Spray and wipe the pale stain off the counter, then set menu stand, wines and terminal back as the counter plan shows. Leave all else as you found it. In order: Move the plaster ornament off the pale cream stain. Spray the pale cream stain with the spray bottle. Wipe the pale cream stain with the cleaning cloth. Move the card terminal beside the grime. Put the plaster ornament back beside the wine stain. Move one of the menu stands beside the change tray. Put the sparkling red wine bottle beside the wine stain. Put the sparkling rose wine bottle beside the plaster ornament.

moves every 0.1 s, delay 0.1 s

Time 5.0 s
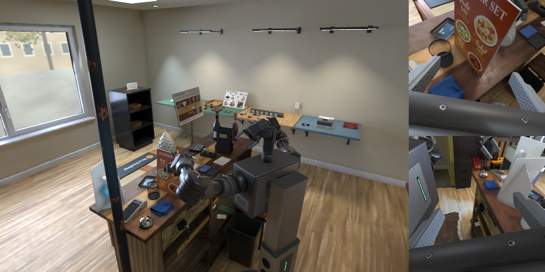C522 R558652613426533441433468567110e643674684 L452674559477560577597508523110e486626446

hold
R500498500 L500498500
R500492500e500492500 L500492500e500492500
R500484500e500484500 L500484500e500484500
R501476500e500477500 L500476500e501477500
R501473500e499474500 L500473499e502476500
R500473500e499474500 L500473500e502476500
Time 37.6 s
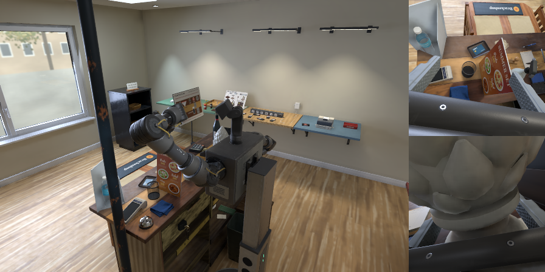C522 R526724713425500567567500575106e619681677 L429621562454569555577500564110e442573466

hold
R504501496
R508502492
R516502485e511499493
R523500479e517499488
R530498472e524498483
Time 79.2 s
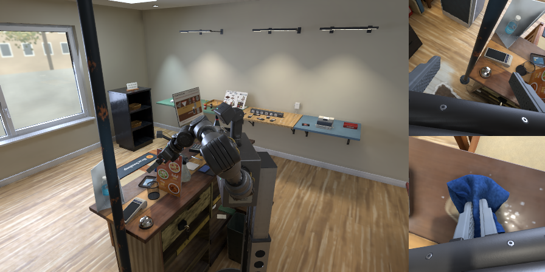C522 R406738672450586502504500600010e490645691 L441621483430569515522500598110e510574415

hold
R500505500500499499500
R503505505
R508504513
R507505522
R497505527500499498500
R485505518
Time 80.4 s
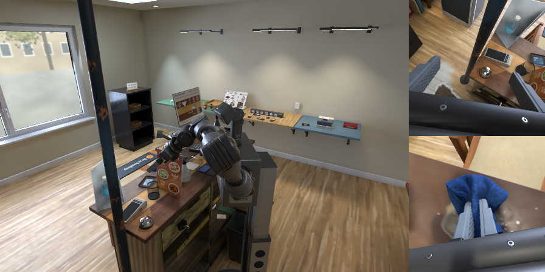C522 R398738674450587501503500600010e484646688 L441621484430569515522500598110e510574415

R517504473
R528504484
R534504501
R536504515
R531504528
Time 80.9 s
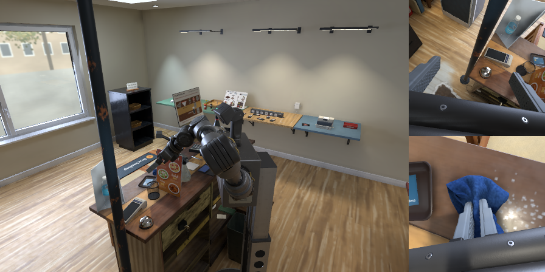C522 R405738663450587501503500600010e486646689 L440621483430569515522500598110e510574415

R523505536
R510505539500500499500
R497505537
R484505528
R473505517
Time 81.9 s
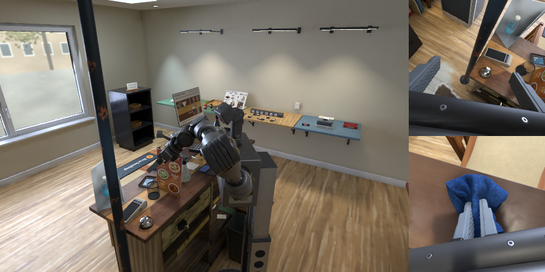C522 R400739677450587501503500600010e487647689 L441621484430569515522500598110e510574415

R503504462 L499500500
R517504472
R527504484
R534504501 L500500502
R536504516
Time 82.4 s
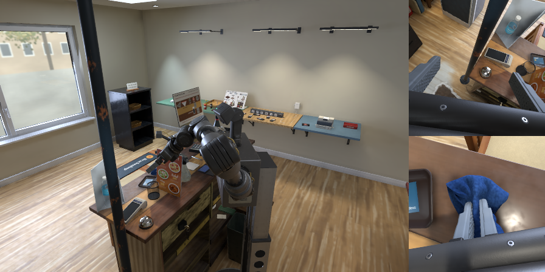C522 R402738662450586502503500600010e485647688 L440621483430569515522500598110e510574415

R532504528
R522505536
R510505539
R496505537
R484505529
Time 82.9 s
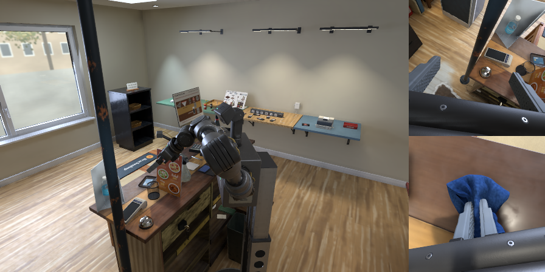C522 R414738674450587501503501600010e499647694 L441621483430569515522500598110e510574415

R473505517
R468505502
R466505487
R470505473
R478505463 L498500500
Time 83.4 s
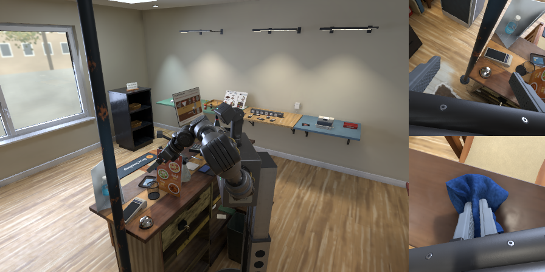C522 R403738680450587501503500600010e490648691 L441621484430569515522500598110e510574415

R490505460
R504505463 L499500500
R517504473
R527504485
R534504501
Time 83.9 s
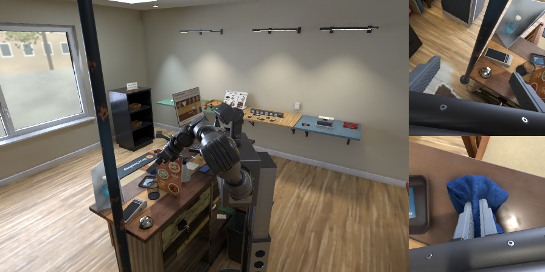C522 R399738664450587502503500600010e484649688 L440621483430569515522500598110e510574415

R536504515
R531505528
R522505536
R510505539 L499500502
R497505537
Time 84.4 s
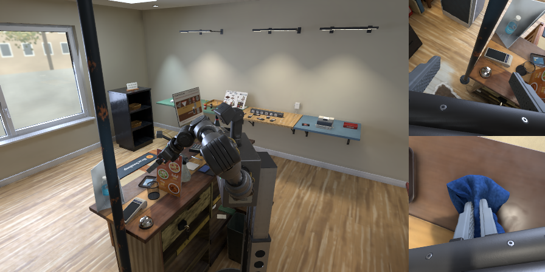C522 R413738671450587501503501600010e497648694 L441621483430569515522500598110e510574415

R487505521
R481506496
R483505483
R489505485
hold
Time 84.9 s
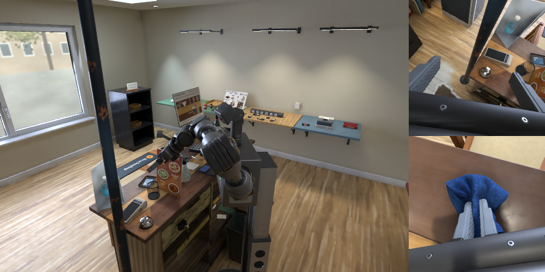C522 R408739677450587501503500600010e495649693 L441621484430569515522500598110e510573415

R498505498 L499500500
hold
R500500501500500500500
R499498500
R499495498500499499500
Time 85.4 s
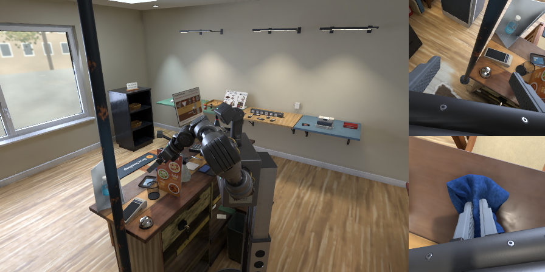C522 R407738675450587502503500600010e494649692 L441621483430569515522500598110e510574415

R499484498
R500471497
R502460495499498501500 L501500500
R504454489499497501500
R506453481500495502500
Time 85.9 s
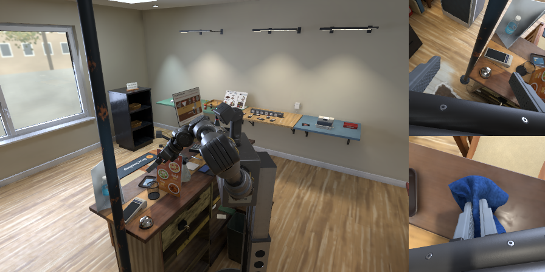C522 R407729674450587501502500600010e497646693 L440621484430570515522500598110e510574415

R507453473500493503500
R508454467499491504500
R509454463499489504500
R510454460499489505500
R511454460499489505500
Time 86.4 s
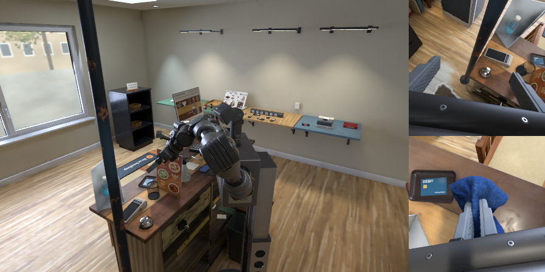C522 R411706662446584494491501600010e502642695 L440621484430570515522500598110e510574415

R511454460499489505500
R511454461499489504500
R510459465499490504500
R508465469499492504500
R506475477499494503500e495490497
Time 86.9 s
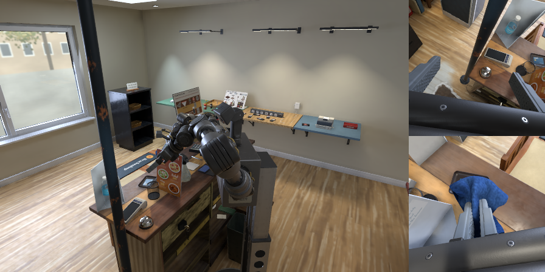C522 R417684643441579483474501597010e502638695 L440621484430569515522500598110e510574415

R504484485500496501500e495491498
R502492493500497500500
R501497497
hold
hold
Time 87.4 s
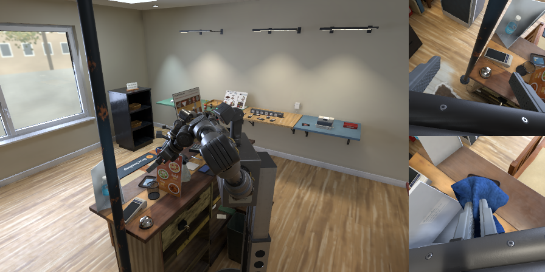C522 R418676637440577480468500595010e500635694 L440621484430569515522500598110e510574415

hold
hold
hold
hold
hold
hold
R500500500
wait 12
R498496501
R496490502
R492481503500501500500
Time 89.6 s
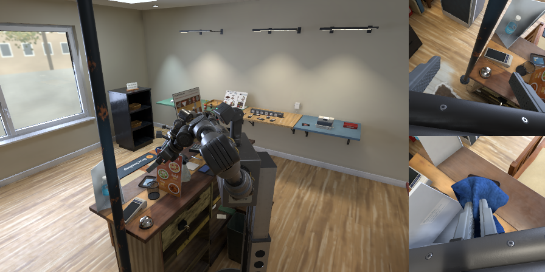C522 R418676637440577479468501595010e500635694 L440621484430569515522500598110e510574415

R489473505
R484462507500502500500
R481455509500502500500e486474491
R478450510500503500500e487466489
R478447510500503500500e489459486
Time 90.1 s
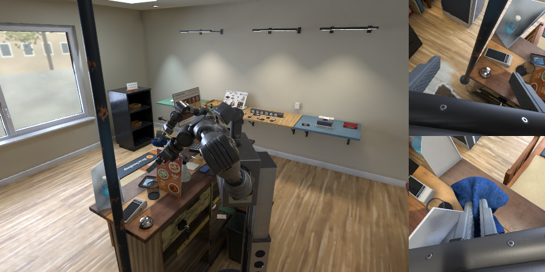C522 R411659640440577481471501596010e495629692 L440621484430569515522500598110e510574415

R480450505501504500500e489458484 L501500499
R483455499501504500500e490458482
R486463488501505500500e491459480
R491472477500506500500e493459478
R496482464500507500500e494459476
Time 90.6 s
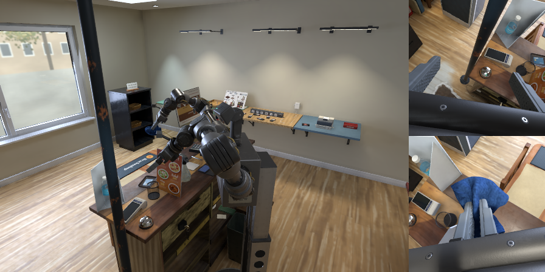C522 R402637640439578486478501598010e490608684 L440621484430569515522500598110e510574415

R501490453500508500500e494457471
R505496446500508500500e488460467
R506499443500509500500e482464462
R506501442500508500500e481464457
R506503444500508499500e484464452
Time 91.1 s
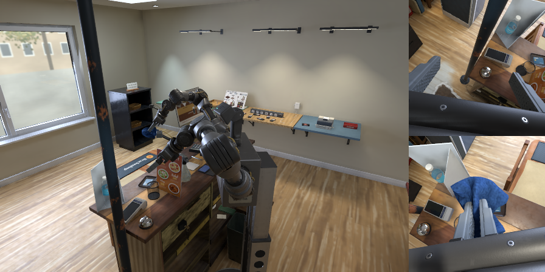C522 R403634616437578495492500600010e485589669 L441621483430569515522500598110e510573415

R507509448500508499500e484469452
R509516453500508499500
R510526459500507500500
R511534464500506500500
R512543469499505500500
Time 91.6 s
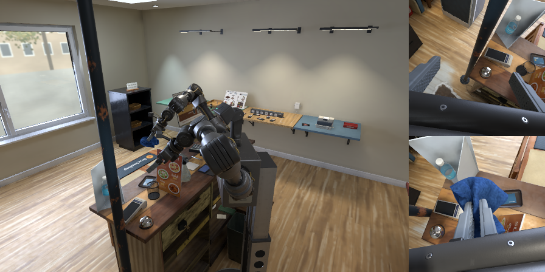C522 R408641592438578503505500600010e476576647 L441621483430569515522500598110e510574415

R512548473499505499500e473503462
R513552474500505499500
R513552474500505499500
R514552474500505500500
R514551474500505500500e475512441
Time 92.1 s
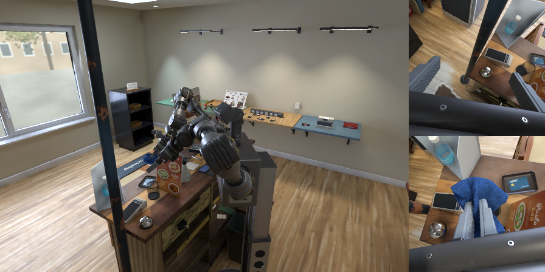C522 R414665579439579507513500599010e462578627 L440621484430570515522500598110e510574415

R514551475500505500500e480511434
R514551475500505499500e482518433
R514552475500505499500e480529436
R513552474500505500500
R513551475500505500500
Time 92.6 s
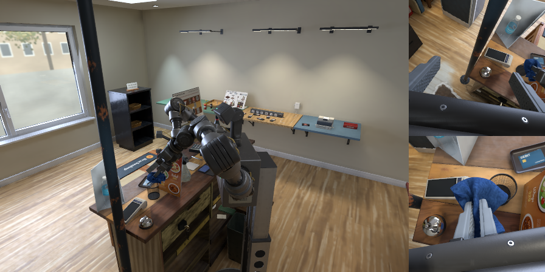C522 R421691567440579512521500598010e451587597 L441621483430569515522500598110e510574415

R513551475500505500500
R512550478500505500500
R511550480500504500500
R510549483500503500500
R507545487500502500500
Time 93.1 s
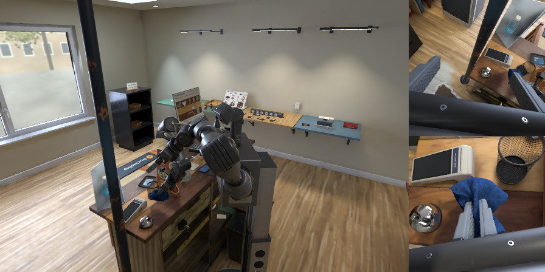C522 R426716555441579517528500596010e445609571 L440621483430569515522500598110e510574415

R504538493500502500500
R502530497
R501521500
R501513500
R501506500
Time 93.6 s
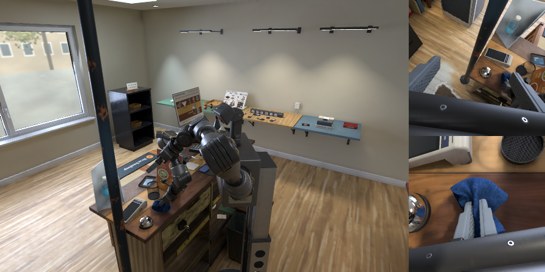C522 R428731552441579518529500596010e443626563 L440621483430570515522500598110e510574415

hold
hold
R500500501
hold
R500500501500501499500
hold
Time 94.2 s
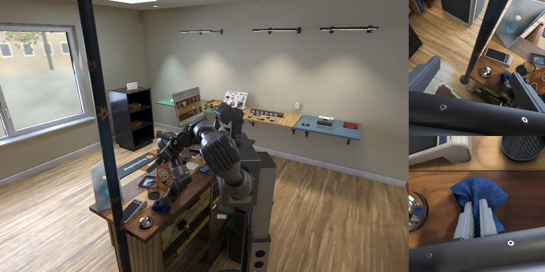C522 R428732553441579518529500596010e443628563 L440621483430569515522500598110e510574415

hold
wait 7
R500502500
R500503500
R501506500500501500500
R501507501
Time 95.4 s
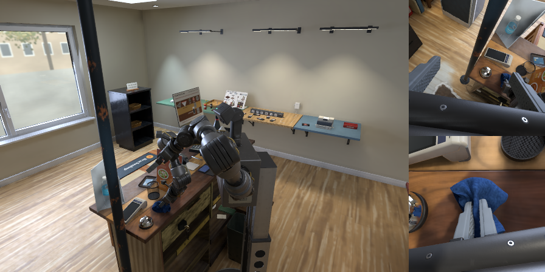C522 R428733552442579518530500595010e443628563 L440621483430569515522500598110e510574415

R501508501
R500508501
R500506500500501499500
R500504500
hold
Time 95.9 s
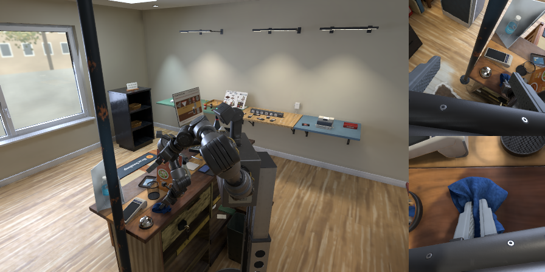C522 R428737553443580519531500595010e443632563 L440621483430569515522500598110e510574415

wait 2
R500501500500500500540
R500501500500500500540
R500501500500500500540
R500500500500500500540
R500500500500500500530
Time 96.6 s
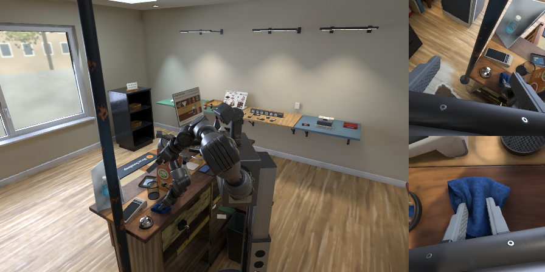C522 R428737553443580519531500595037e442632563 L440621483430569515522500598110e510574415

hold
hold
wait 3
R502495500
R503489500
R506480499
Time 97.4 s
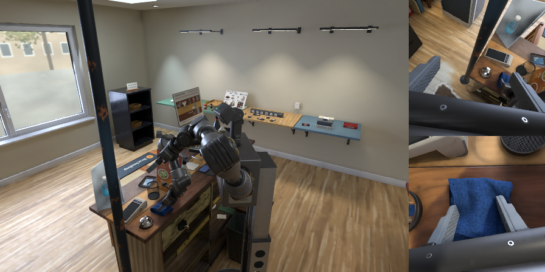C522 R428736553443580519531500595060e443632563 L440621483430569515522500598110e510574415

R508472498
R509465497500501500500
R508463496500502500500
R504468497498504499500
R499477497497507498500
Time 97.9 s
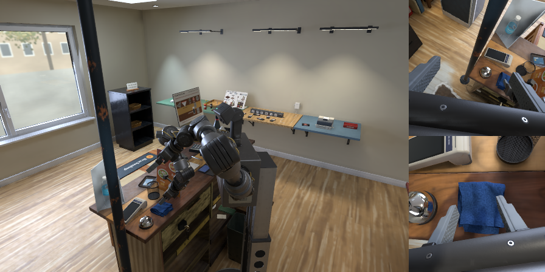C522 R432721551443580519532500595060e445620563 L440621483430569515522500598110e510574415

R491487498495512498500
R485494498493515497540
R482498498491517497540
R481499497491517497540
R481499497491518497540
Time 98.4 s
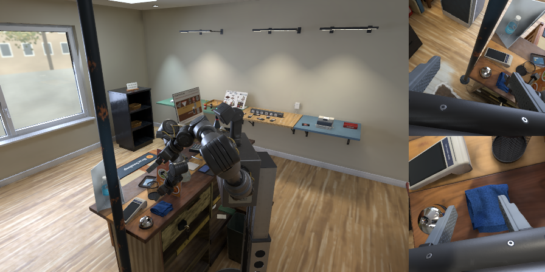C522 R427716550451585522552508585073e444613570 L440621483430569515522500598110e510574415

R481499497491517496530e494500518
R481499497491518496500
R480499497491518497500
R481499496491518497500
R481499496491517497500
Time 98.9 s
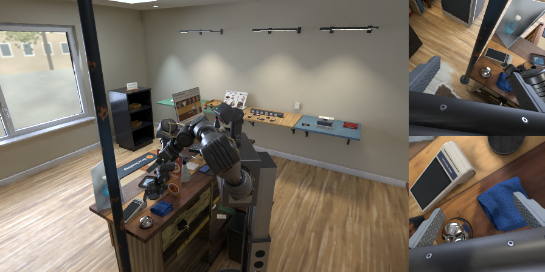C522 R417716548463590522576515563110e440614579 L440621483430569515522500598110e510574415

R481499496491517496500
R481499496491517496500
R481498496491518497500
R480499496491518497500
R481499496491518497500
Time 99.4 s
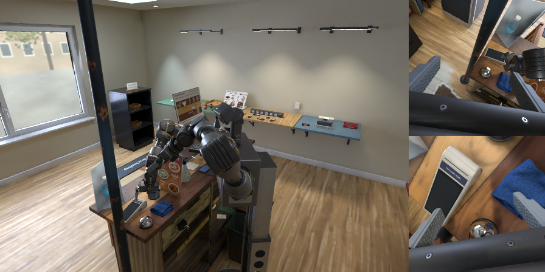C522 R408715546475595517592517535110e438618584 L440621483430569515522500598110e510574415

R481499495491517497500
R481498495491517497500
R480499496491518497500
R480498496491518497500
R480498495491518497500
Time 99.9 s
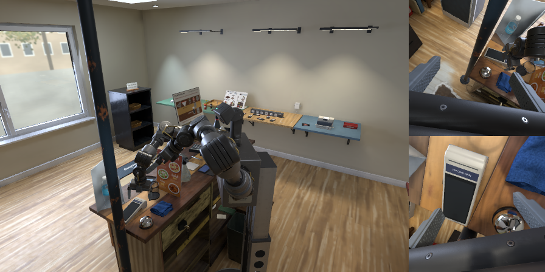C522 R398715544485599508599515503110e436623587 L440621483430569515522500598110e510574415

R480498495491517497500
R480498495491517497500
R481499495491517497500
R480498494492518497500
R482498495492516497500
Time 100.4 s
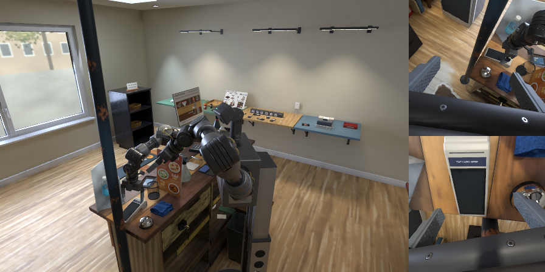C522 R388714541492600497596507472110e435628586 L440621483430569515522500598110e510574415

R485499496493513497500
R489499497495510498500
R493499498497506499500
R496499500499503500500
hold
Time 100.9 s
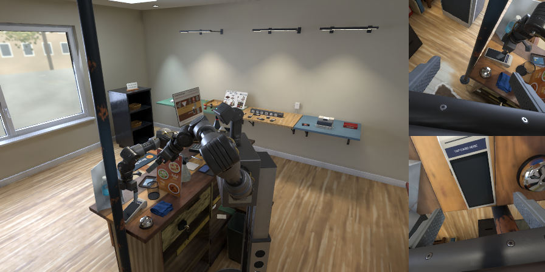C522 R382713539495599489589500455110e436632582 L440621483430569515522500598110e510574415

R500500500
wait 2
R501504500
R501509500
R501516500
R501522500499500500500
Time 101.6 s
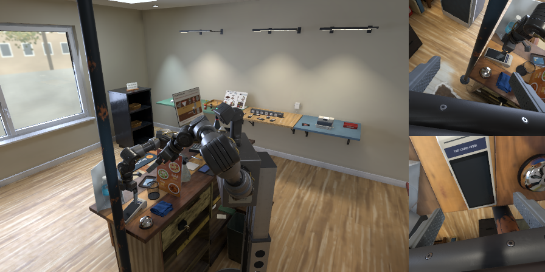C522 R383715539495599490589500455110e435633582 L440621483430569515522500598110e510574415

R502528500
R501531500e500518500
R500531499e500518495
R500528498
R501524498
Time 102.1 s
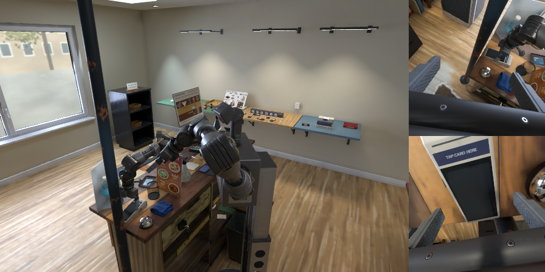C522 R383728539495599489589500455110e435641582 L440621484430569515522500598110e510573415

R500519498
R499514500
R499509500
R500504500
hold
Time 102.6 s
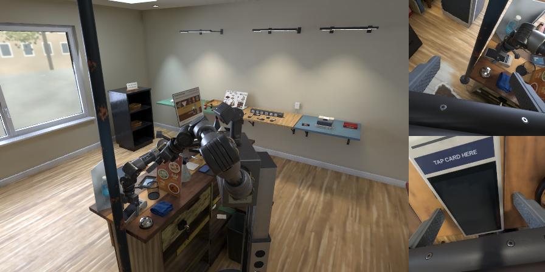C522 R383737538495599489589500455110e436648579 L440621483430569515522500598110e510574415

hold
hold
R500500500500500500460
R500500500500500500460
R500500500500500500460
R500500500500500500460
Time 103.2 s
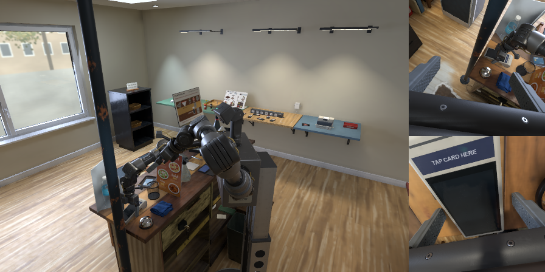C522 R383737538495599489589500455099e436648579 L440621483430569515522500598110e510574415

R500500500500500500460
R501500500500500500460
R501500500500500500490
R500500500500500500490
R500500500500500500490
hold
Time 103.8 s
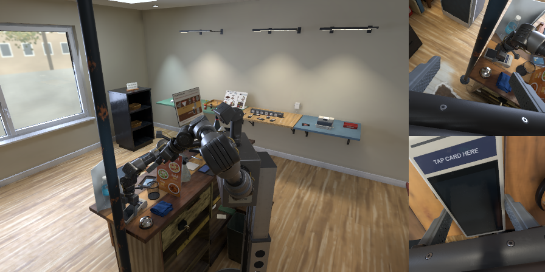C522 R383737538495599489589500455080e436648579 L440621483430569515522500598110e510574415

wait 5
R500500501
hold
hold
hold
R499498500
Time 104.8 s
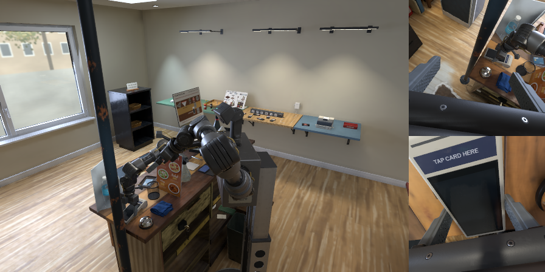C522 R383737538495599489589500455080e436648579 L440621483430569515522500598110e510574415

R500495500
R500488500
R501482502500499500500
R503474504501497500500
R507467507501494500500
R510460509500491500500
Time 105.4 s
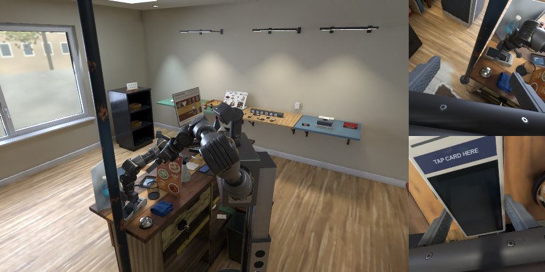C522 R383732539494599489590500456080e435644582 L440621483430570515522500598110e510574415

R513458513500488499500
R515455516500484499500e501460528
R518452519501482499500
R520451520501481500500
R520450520501480500500
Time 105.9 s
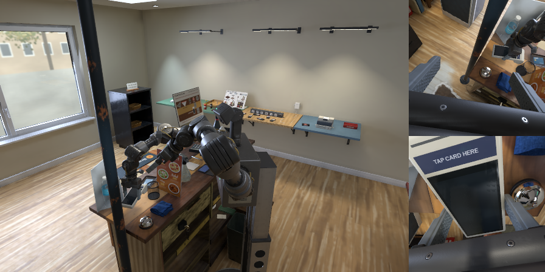C522 R389712545497599487597500477080e434627596 L440622483430570515522500598110e510574415

R520451520500480499500
R520452521501480499500
R520451521501480499500
R520450520501480500500
R519451520500480500500e520458516
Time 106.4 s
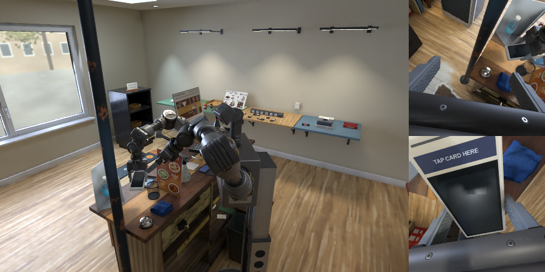C522 R398688555501599488599500510080e439609609 L440621483430570515522500598110e510574415

R520450520500480500500e524455513
R520450521501480499500e526457510
R520451521501480500500e526462508
R519452521501480500500
R519452520501480500500
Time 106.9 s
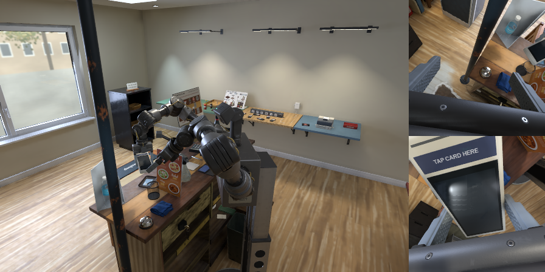C522 R407665565505599488590500543080e450589616 L440621483430570515522500598110e510574415

R518453519501481500500e530465500
R518455518501482500500e533464496
R516461516500484500500e530469494
R513468513500487500500
R508477509501491500500
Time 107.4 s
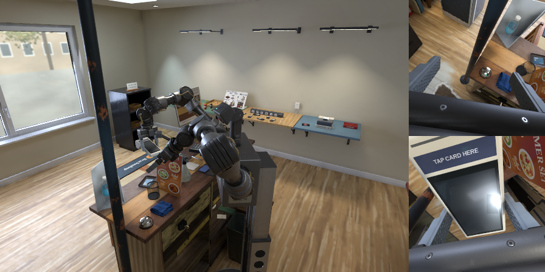C522 R416644574509599491573500568080e464573617 L440621484430570515522500598110e510574415

R504485505501495500500
R501493503
R500497501
hold
hold
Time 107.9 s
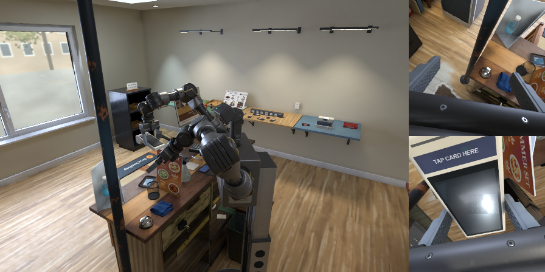C522 R418637577510599492567500574080e469569616 L440621483430570515522500598110e510574415

hold
R501498500501499501500
B500500499
B500500493
B500500482
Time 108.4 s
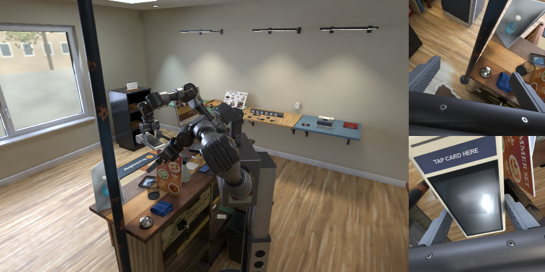C522 R418637577509599492566500575080e469569615 L440621484430569515522500598110e510574415

B500500468
R501499503 L500499503 B500500456
L500499504 B500500445
R501499504500501501500 B500500436
L501500502 B500500429
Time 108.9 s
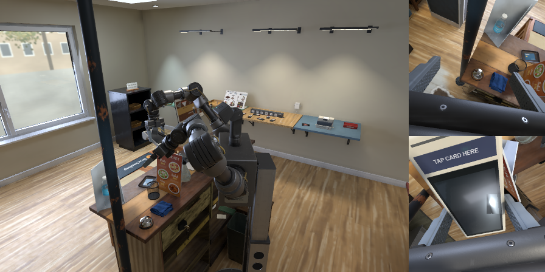C522 R424637592508599491575499566080e479569625 L434621497432569524534500594110e494574421

L501500501 B500500424
R501498500500500500500 B500500421
B500500421
B500500423
R501499500 B500500427
